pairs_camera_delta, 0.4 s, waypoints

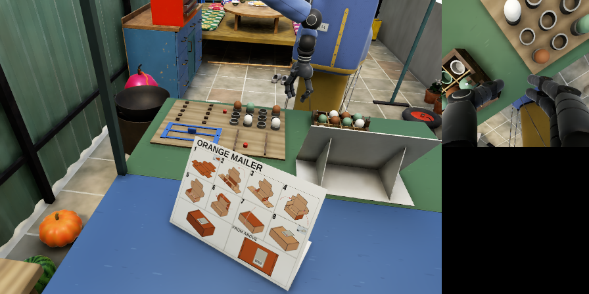R 380 -255 1493, -2 81 58, -64 -46 61, 44, tips 0 -34 177, 15 32 178, -15 32 178. Base. Camera 1604, 3 -81 -59

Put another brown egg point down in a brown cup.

position x=-76 y=-1 z=+19 rotation rx=+0.2 ry=-0.2 rz=+0.3 grip=+1 thumb thumb_x=+0 thumb_y=+0 thumb_z=+0 index index_x=+0 index_y=+1 index_z=+0 middle middle_x=+0 middle_y=+0 middle_z=+0 | base forward=+0 left=+0 turn_left=+0.0
